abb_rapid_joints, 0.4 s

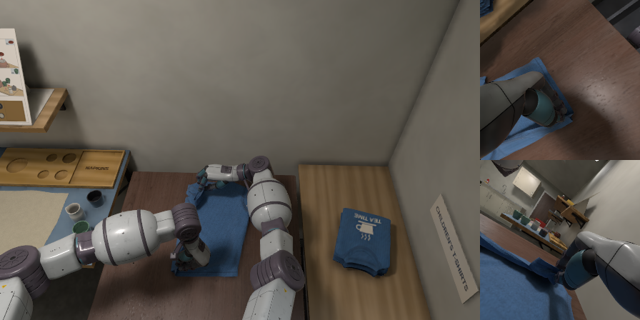R joints 84 23 -36 36 116 -74 -92, 934 -171 69, 15 57 -81, 19 79 59, 0, tips 20 45 153, 30 63 155, 7 61 153. L joints 97 14 -86 93 69 -89 -21, 628 -88 47, 9 59 -80, 12 79 60, 0, tips 18 -49 154, 31 -62 155, 5 -63 155. Torso joints 421. Base. Camera 55 -253 1218, 66 -5 -75, -10 -100 -2
T_ROB_R: MoveAbsJ [84.3,22.5,-36.5,36.1,116.0,-74.1,-91.8], vmax, fine, tool0;
T_ROB_R: g_MoveTo 0.0;
T_ROB_R: Set_thumb [20.3,45.4,153.3];
T_ROB_R: Set_index [30.4,62.8,155.0];
T_ROB_R: Set_middle [6.7,61.0,153.4];
T_ROB_L: MoveAbsJ [97.1,14.1,-86.1,92.5,69.1,-89.4,-20.9], vmax, fine, tool0;
T_ROB_L: g_MoveTo 0.0;
T_ROB_L: Set_thumb [18.3,-48.8,153.6];
T_ROB_L: Set_index [30.5,-61.6,154.6];
T_ROB_L: Set_middle [5.1,-63.0,154.6];
Set_torso [421.3];
Set_base [0.0,0.0,0.0];

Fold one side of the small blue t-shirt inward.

T_ROB_R: MoveAbsJ [85.2,21.0,-33.7,25.9,118.4,-79.3,-99.9], vmax, fine, tool0;
T_ROB_R: Set_thumb [25.6,79.5,138.6];
T_ROB_R: Set_index [28.2,38.9,143.6];
T_ROB_R: Set_middle [6.7,53.2,148.8];
T_ROB_L: MoveAbsJ [97.6,10.9,-88.2,90.0,67.8,-91.9,-19.8], vmax, fine, tool0;
T_ROB_L: Set_thumb [25.6,-84.6,137.6];
T_ROB_L: Set_index [28.1,-38.5,143.4];
T_ROB_L: Set_middle [7.0,-51.9,148.9];
Set_base [-0.2,0.1,0.0];
